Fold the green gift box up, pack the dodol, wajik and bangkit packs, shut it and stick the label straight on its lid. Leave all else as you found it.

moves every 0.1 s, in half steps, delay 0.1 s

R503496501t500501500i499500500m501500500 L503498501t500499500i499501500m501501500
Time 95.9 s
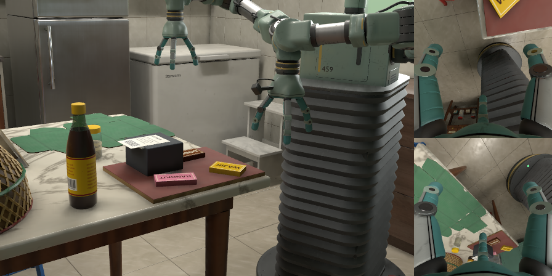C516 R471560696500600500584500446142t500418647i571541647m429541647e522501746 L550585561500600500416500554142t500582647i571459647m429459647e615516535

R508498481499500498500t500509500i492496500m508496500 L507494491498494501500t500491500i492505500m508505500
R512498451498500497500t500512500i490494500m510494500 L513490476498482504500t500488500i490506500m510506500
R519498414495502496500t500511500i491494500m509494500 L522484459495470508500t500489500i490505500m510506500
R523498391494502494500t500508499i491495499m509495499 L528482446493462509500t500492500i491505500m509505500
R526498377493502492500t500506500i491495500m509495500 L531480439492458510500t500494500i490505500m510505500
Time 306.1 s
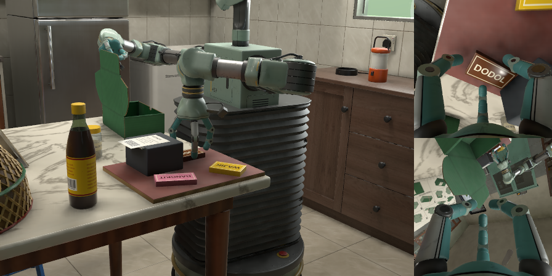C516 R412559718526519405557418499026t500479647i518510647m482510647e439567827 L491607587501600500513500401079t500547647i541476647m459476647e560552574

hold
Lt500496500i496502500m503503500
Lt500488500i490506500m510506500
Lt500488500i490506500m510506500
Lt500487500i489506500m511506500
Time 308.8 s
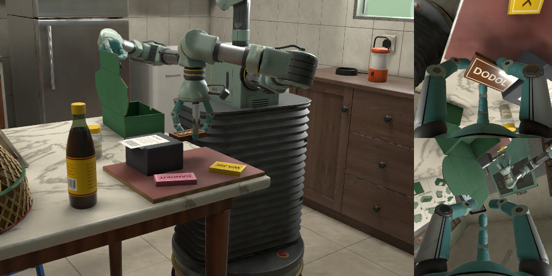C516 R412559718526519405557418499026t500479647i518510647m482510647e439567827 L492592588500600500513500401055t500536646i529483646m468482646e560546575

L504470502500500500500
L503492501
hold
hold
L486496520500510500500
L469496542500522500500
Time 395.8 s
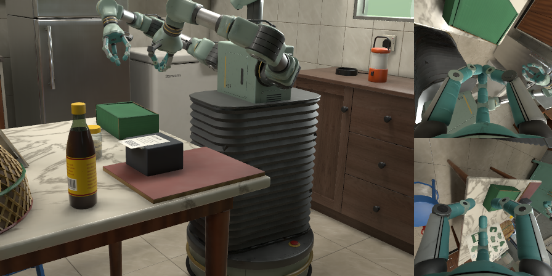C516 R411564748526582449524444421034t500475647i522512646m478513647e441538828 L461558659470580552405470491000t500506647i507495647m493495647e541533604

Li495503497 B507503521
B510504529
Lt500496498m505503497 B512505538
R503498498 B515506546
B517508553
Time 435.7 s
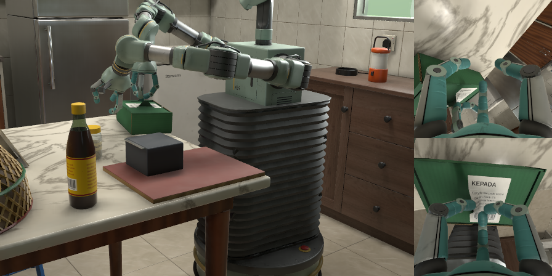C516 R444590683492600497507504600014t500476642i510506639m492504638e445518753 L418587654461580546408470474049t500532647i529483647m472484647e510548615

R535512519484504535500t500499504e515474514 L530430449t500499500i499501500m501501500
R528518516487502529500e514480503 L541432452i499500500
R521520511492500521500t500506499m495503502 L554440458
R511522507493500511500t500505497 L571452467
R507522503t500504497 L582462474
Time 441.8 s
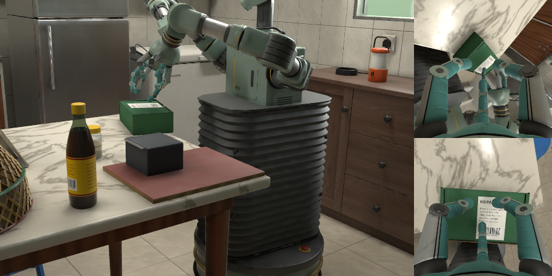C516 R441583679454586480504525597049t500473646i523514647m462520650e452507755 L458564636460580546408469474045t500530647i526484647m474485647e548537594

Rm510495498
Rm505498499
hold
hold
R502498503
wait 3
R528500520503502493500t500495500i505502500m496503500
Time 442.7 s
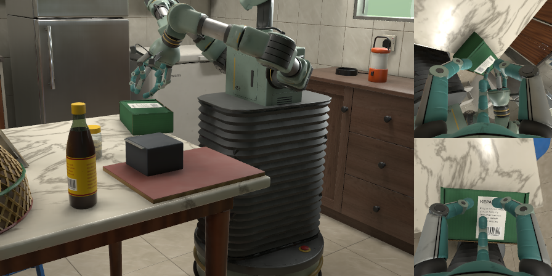C516 R441583679454586480504525597038t500473646i523514647m476513647e453507755 L458564636460580546408469474045t500530647i526484647m474485647e548537594

R558502538504504488500t500492500i507504500m493504500e508488509
R587504555508506481500
R599504564508508479500
R606506567510508478500i502501500
R602512565508506479500
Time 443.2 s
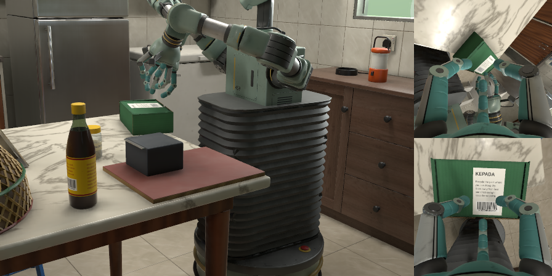C516 R456584688463592485510520598054t500465647i530517647m470517647e454505758 L458564636460580546408469474045t500530647i526484647m474485647e548537594

R579530550507504484500
R551550535504504488500
R526566517
R511574507
R504576502
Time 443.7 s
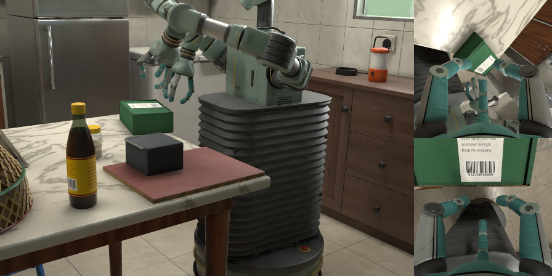C516 R470594697472595490515515598054t500465646i531518647m470518647e452507757 L458564636460580546408469474045t500530647i526484647m474485647e547537594

R498570501e479540466
R487546498e484528481
R475522494
R465504488500496500500
R459498485500490500500
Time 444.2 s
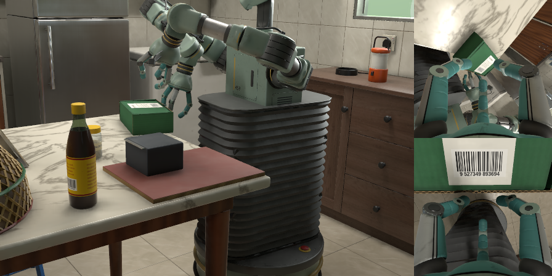C516 R468605696472595490515514598054t500465646i531518647m470518647e448514751 L458564635460580546408469474045t500530647i526484647m474485647e547537594

R456496485500486500500
R454496486500486500500
R456498485500486500500
R456498485500486500500
R456498485498486501500
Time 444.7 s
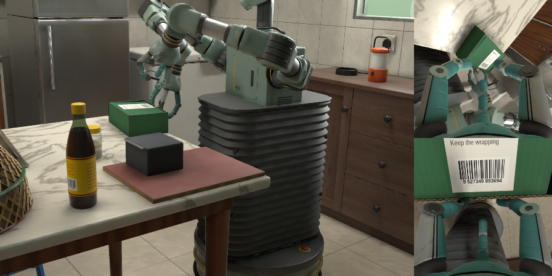C516 R458605692473596488505514599054t500465646i530518647m470518647e446516755 L458564636460580546408469474045t500530647i526484647m474485647e548537594

R456496485498486501500
R456496485498486501500
R456496485500486500500
R456496485500486500500
R459496485500486500500
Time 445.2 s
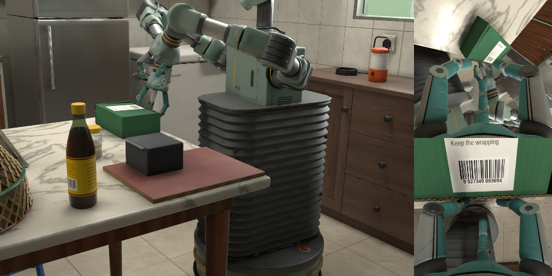C516 R447605688475596485494514599054t500465646i530518647m470518647e444519758 L458564636460580546408469474045t500530647i526484647m474485647e548537594

R471498490t500499501
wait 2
Rt500499500
hold
R504496502
R514484512500496500500
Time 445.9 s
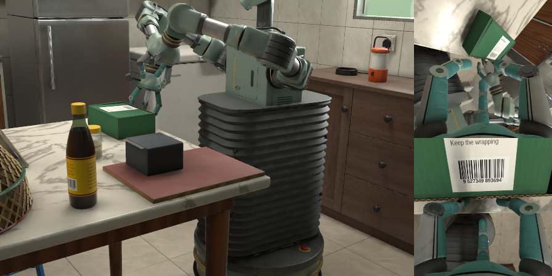C516 R443605687476596483489514598055t500465647i530518647m470518647e443521759 L458564636460580546408469474045t500530647i526484647m474485647e548537594

R522468522500492500500
R519442519e518466526
R506424506t500501500
R484426489
R469446476
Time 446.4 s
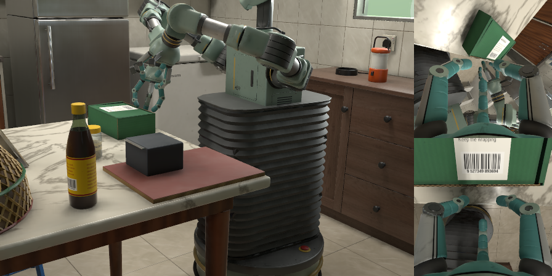C516 R445597689476595482485514598055t500464647i530518647m470518647e445515764 L458564636460580546408469474045t500530647i526484647m474485647e548537594

R461476470
R462498472
R475516482
R489522493
R497520499
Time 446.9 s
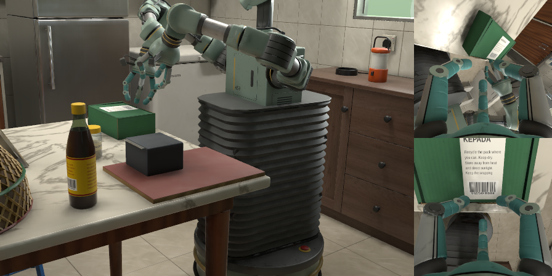C516 R438592683477596483486514598054t500465647i531518647m470518647e446515761 L458564635460580546408469474045t500530647i526484647m474485647e547537594

R501516502
R501512502
R501512502
hold
hold
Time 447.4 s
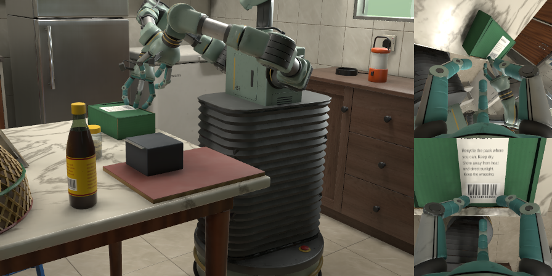C516 R437595683476596483486514598054t500465647i530518647m470518647e445517760 L458564636460580546408469474045t500530647i526484647m474485647e548537594

hold
R502484503 L518494503
R503464505 L535488504
R512444509 L550482505
R526436520 L554482508
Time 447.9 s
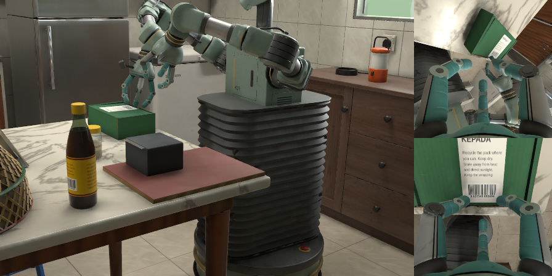C516 R437592683476596483486514598055t500465647i531518647m470518647e445516760 L461563636460580546409469474045t500530647i526484647m474485647e550537593

R543432533 L555482507
R555430544 L552484506
R562428549e536452544 L550484505
R565428550 L545486506
R556436543 L533490504
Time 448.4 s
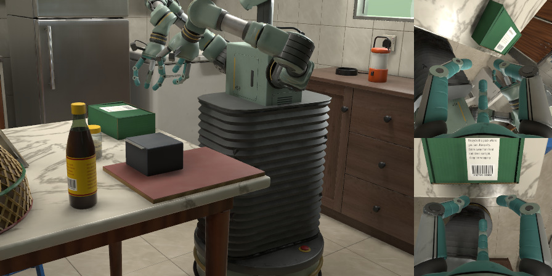C516 R448577691476595482486515598055t500465647i531518647m470518647e451507769 L473560637460580545409469474045t500530647i526484647m474485647e559536591

R547448535 L516494504
R528468523 L504496502
hold
hold
hold
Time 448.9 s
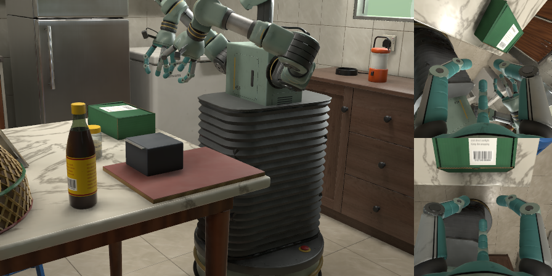C516 R455569697476596482486514598055t500465647i531518647m470518647e457501775 L476559637460580546408469474045t500530647i526484647m474485647e562536590

hold
hold
hold
hold
L504496502
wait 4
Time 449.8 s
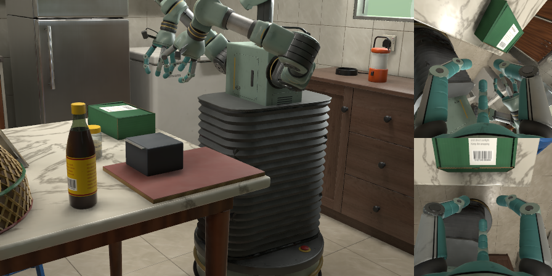C516 R455569697476596483486514598055t500465647i531518647m470518647e457501775 L476559637460580546408469474045t500530647i526484647m474485647e563536590

hold
hold
hold
hold
hold
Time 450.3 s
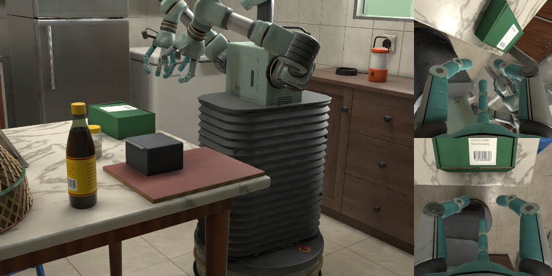C516 R455569697476596483486514598055t500465647i531518647m470518647e457501775 L476559637460580546408469474045t500530647i526484647m474485647e563536590

hold
hold
hold
hold
hold
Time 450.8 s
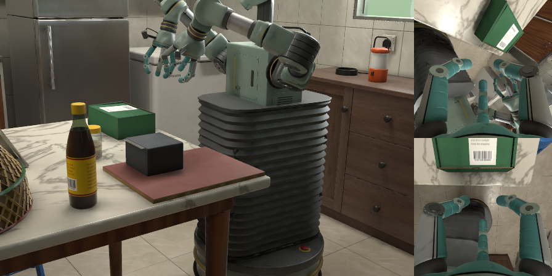C516 R455569697476596483486514598055t500465647i531518647m470518647e457501775 L476559637460580546408469474045t500530647i526484647m474485647e563536590

done
